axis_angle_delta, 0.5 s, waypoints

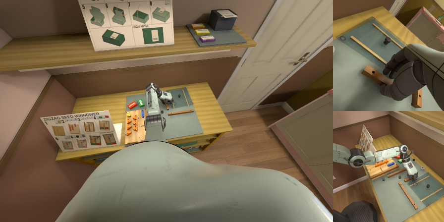R 702 -244 41, 0 0 -100, -13 -99 0, 26, tips 20 34 149, 31 78 150, 8 79 150, -13 48 80. Base. Head -20 57. Camera 97 -25 876, 52 -19 -84, -34 -94 0

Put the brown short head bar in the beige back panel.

position: 0.0 0.0 -0.5; rotation: -0.23 -0.95 0.22 0.1; gripper: 2.1; thumb: 0.0 0.5 0.0; index: 0.0 -0.3 0.0; middle: 0.0 -0.3 0.0; ring: 0.0 0.0 0.1
base: 0.0 0.0 0.0
